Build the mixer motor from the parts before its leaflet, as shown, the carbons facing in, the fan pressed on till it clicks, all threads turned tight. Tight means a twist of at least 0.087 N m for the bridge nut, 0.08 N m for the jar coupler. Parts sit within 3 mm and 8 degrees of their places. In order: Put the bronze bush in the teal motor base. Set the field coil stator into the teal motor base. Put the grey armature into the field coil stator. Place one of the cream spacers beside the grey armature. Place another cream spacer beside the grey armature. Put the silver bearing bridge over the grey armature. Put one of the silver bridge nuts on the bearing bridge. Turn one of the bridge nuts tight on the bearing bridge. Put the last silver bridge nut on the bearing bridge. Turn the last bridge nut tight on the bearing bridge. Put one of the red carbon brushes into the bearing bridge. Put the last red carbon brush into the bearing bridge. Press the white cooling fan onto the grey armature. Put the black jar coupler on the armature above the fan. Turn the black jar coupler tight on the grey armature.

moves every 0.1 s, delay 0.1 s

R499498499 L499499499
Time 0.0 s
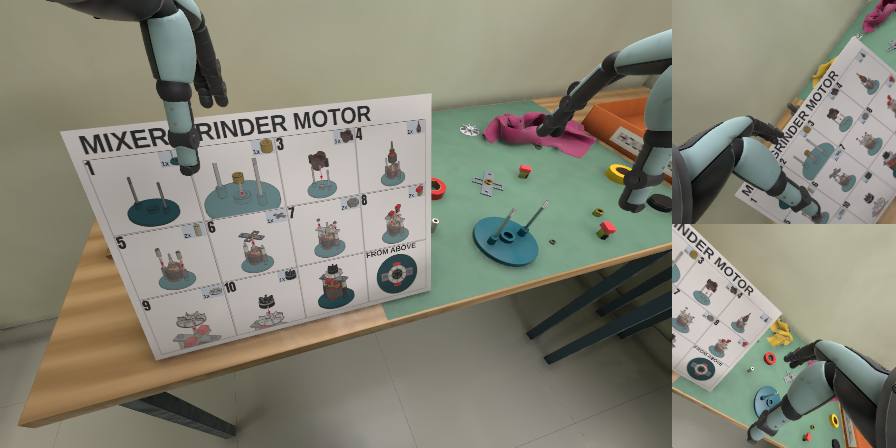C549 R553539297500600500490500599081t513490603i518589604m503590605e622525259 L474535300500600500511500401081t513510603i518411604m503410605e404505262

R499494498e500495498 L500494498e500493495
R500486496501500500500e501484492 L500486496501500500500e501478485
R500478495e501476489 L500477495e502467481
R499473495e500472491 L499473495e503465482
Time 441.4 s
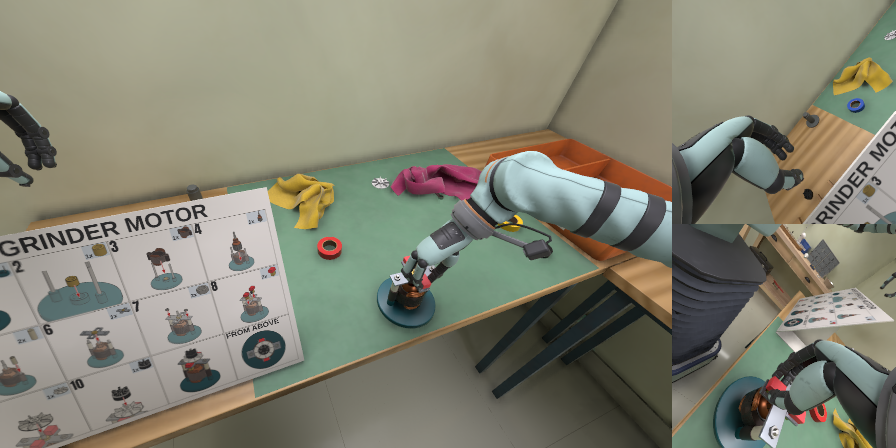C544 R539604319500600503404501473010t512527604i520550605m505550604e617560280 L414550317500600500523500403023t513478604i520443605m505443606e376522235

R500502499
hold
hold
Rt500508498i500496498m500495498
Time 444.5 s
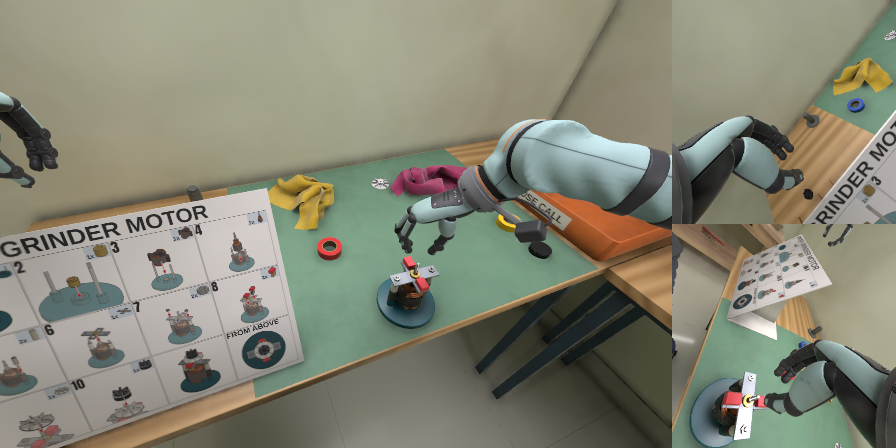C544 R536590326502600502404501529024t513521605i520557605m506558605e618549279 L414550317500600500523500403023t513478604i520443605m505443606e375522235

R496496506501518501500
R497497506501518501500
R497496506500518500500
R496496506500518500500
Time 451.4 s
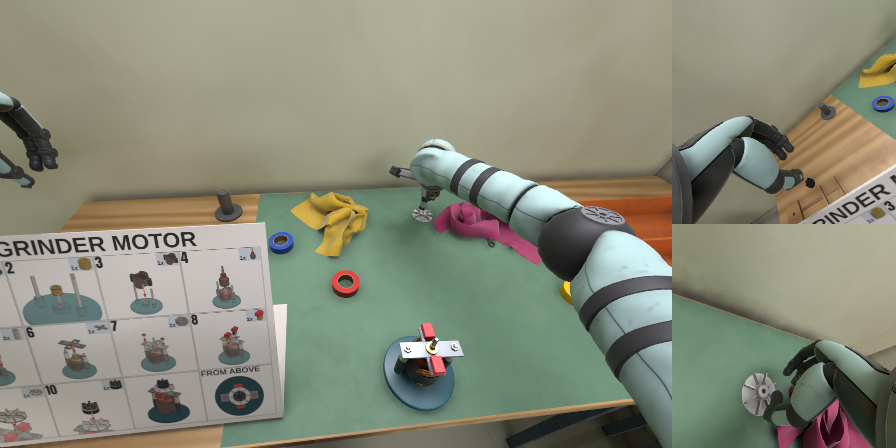C544 R562625393500600500561500579014t514520590i514558592m505537563e575568305 L414551317500600500523500403023t513478604i520443605m505443606e376522235

R500521498500502500500
R501515498
R501506498
hold
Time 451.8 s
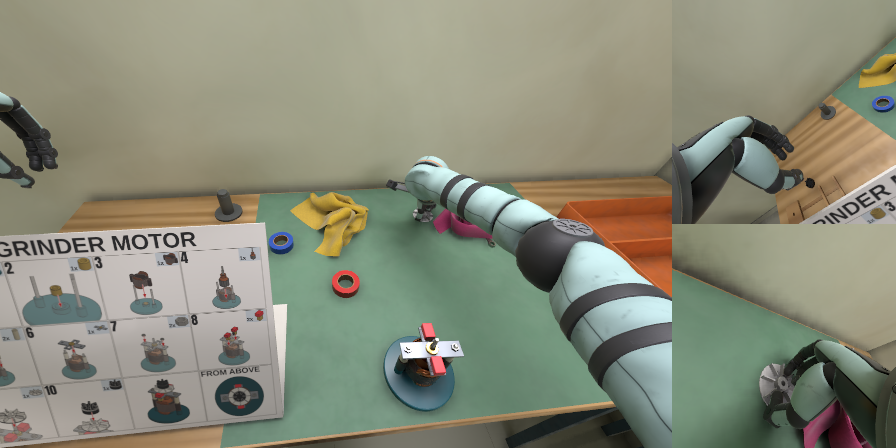C544 R562632393500600500563500578014t514520590i514558591m505537563e571572305 L414551317500600500523500403023t513478604i520443605m505443606e376522234

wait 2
Rt501503500i500498500
Rt501505500i500495500
hold
Ri500495501
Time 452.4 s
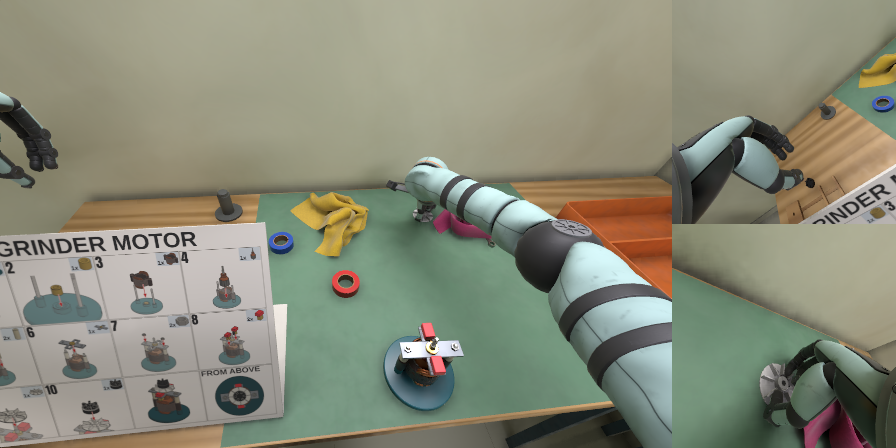C544 R562632393500600500563500578012t514522591i514556591m505537563e571572305 L414551317500600500523500403023t513478604i520443605m505443606e376522235

Ri500495501
Rt500503499
Rt500504499i501494499
Rt500505499i501494499
hold
Ri501494499
Rt501506499i501494499
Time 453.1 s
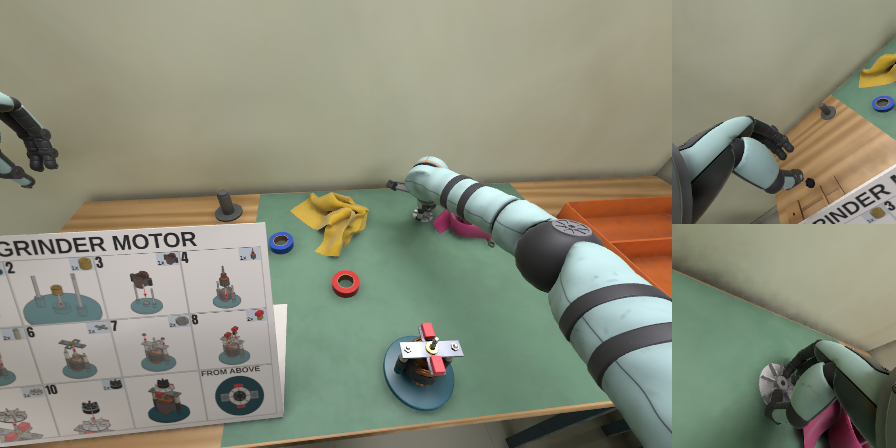C544 R562632393500600500563500578009t514523592i515552592m505537563e571572305 L414551317500600500523500403023t513478604i520443605m505443606e376522235

hold
Ri501493499
hold
Rt500501499
Ri500493498
Rt500502498
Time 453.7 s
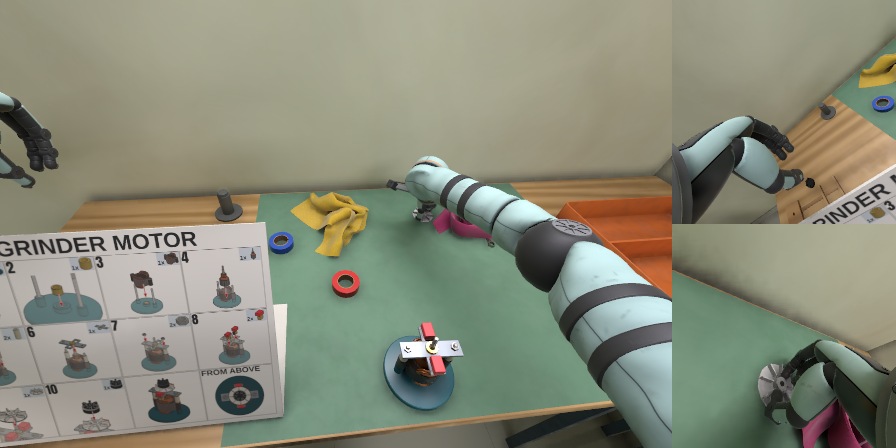C544 R562632393500600500563500578009t514522592i515551593m505537563e571572305 L414551317500600500523500403023t513478604i520443605m505443606e376522235

Ri501493498
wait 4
Ri500497498
Rt501506497i501494497m500500499
Rt501509496i501492496m500500497
Rt501510495i502490495
Rm500500497
Ri502490495m500500497
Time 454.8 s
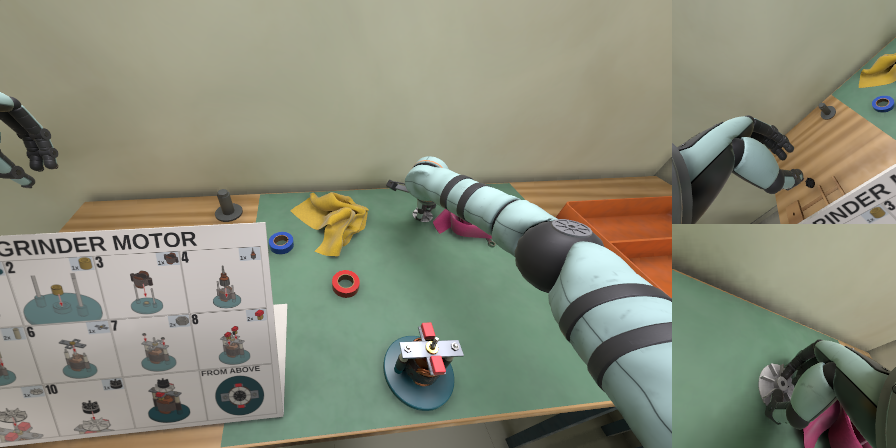C544 R562632393500600500563500578008t514523591i515550592m505537559e571572305 L414551317500600500523500403023t513478604i520443605m505443606e376522235

hold
hold
R498497499m500500497
R495493500
R491490502
